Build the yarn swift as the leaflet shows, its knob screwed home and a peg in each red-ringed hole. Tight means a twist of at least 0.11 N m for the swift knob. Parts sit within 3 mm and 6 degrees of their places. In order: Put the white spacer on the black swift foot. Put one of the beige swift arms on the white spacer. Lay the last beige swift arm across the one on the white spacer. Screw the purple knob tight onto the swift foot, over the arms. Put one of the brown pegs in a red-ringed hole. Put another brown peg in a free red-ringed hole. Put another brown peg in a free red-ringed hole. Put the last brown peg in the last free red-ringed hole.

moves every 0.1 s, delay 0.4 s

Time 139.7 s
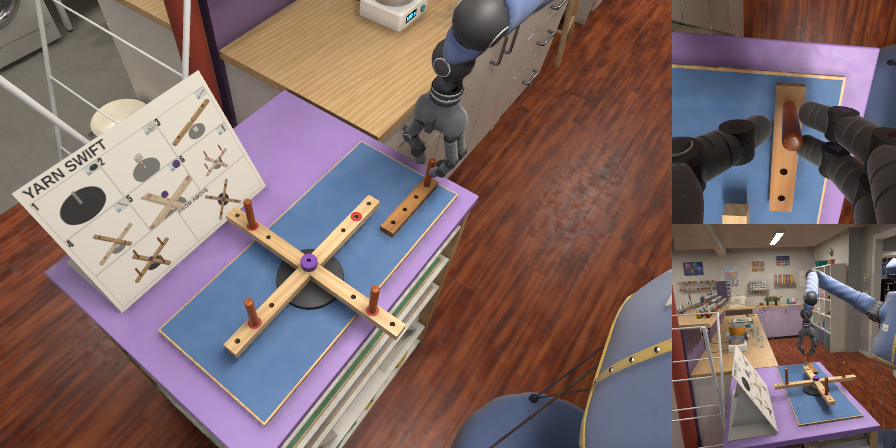C554 R553703433500600500578500438019t500479677i515520678m485520679e643575477

Rt500502499i500498499m500497499
Rt500502498
R501498499i500498498m500500499
R501493499
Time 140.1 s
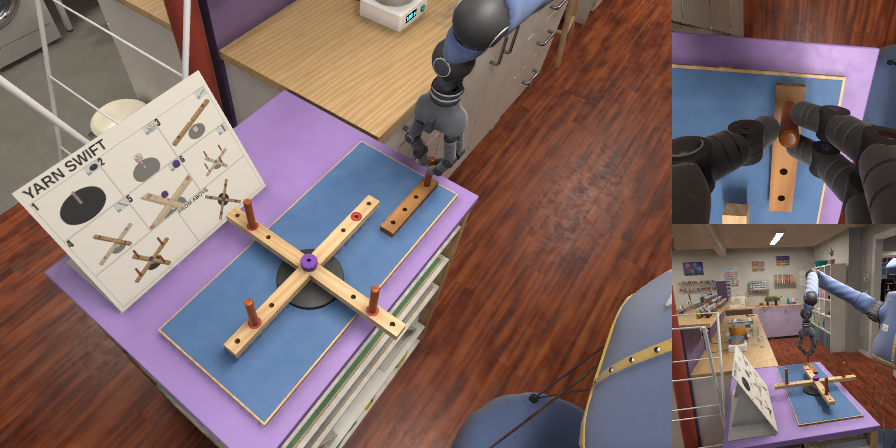C554 R553703433500600500578500438005t500486677i515514679m485512679e643575477

R500486498
R500476498
R500469499
R500473498e510489496
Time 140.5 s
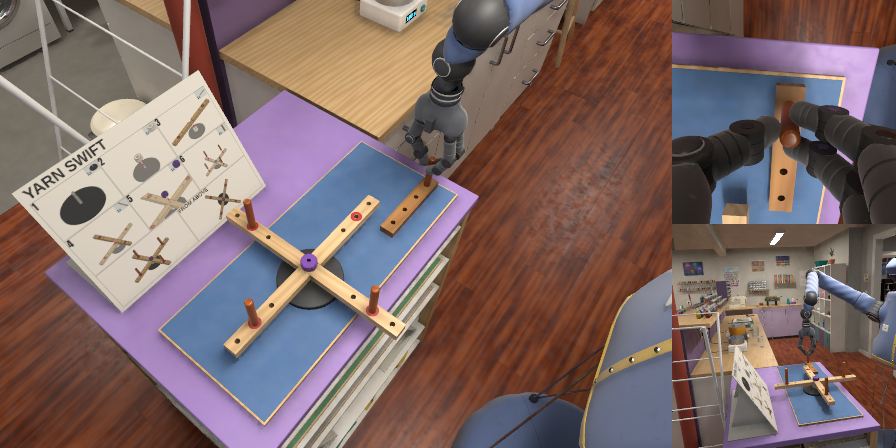C554 R553702433500600500578500438003t500486677i515514678m485510679e643575477

R500482498e506492497
R500491499e503497499
hold
hold
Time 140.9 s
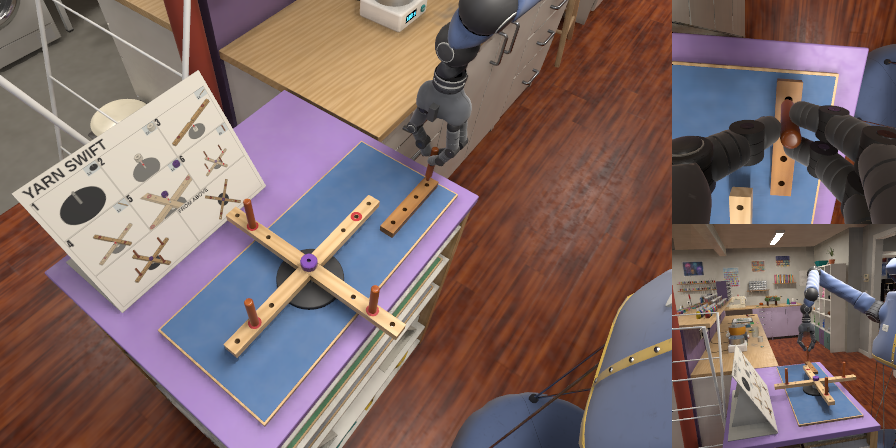C554 R553693433500600500578500438003t500486676i515514678m485511678e647571476

hold
R496498494
R490497489
R480497481
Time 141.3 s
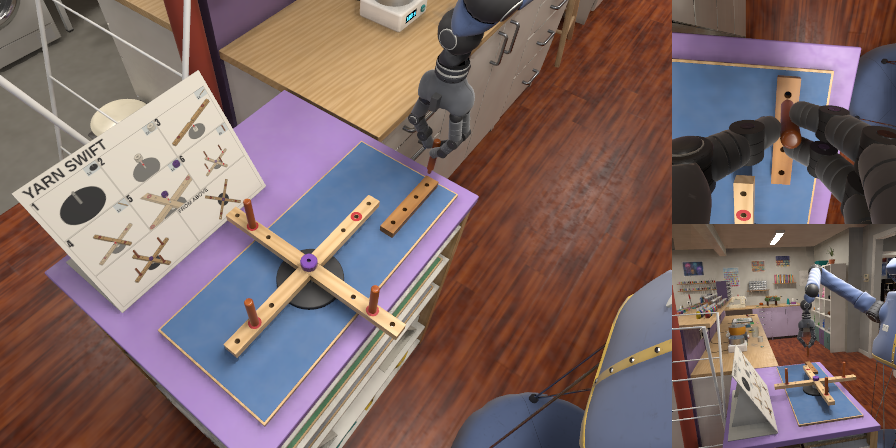C554 R553689433500600500578500438003t500486676i515514678m485511678e648569475

R472497474e466495487
R466497468e458493482
R463496465501500499500e455494480
R462496464e454497478
